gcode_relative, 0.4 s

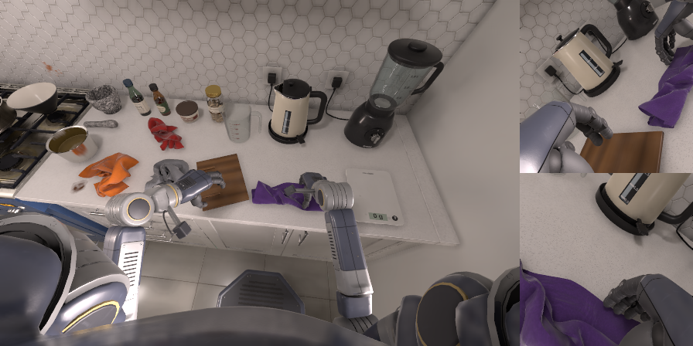R 436 -118 457, -2 7 -100, 100 4 -1, 79, tips 14 -1 124, 21 93 125, 4 94 125, -13 95 122, -28 95 107. L 356 178 555, 22 -14 -96, -81 52 -26, 60, tips 15 -9 124, 24 -85 125, 7 -85 126, -10 -40 66, -22 -39 60. Base. Head 6 57. Camera 101 7 1095, 54 5 -84, 10 -100 0

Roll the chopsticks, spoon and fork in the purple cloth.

T1 G91 G1 X0.1 Y0.2 Z-2.6 A0.0 B0.0 C0.0 S79.4
T2 G91 G1 X0.0 Y0.0 Z0.0 A0.0 B0.0 C0.0 S60.8
